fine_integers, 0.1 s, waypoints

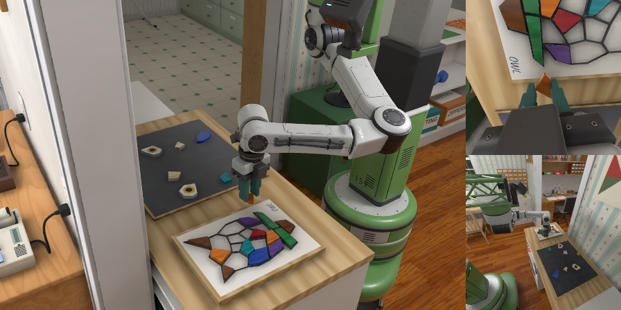R 698 157 72, 0 0 -100, 99 12 0, 29. Base. Camera 1259 920 818, -46 -70 -55, -84 54 3
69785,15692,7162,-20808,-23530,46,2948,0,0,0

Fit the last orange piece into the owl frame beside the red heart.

70839,20975,6826,-16291,-26861,50,2366,28,-2,5
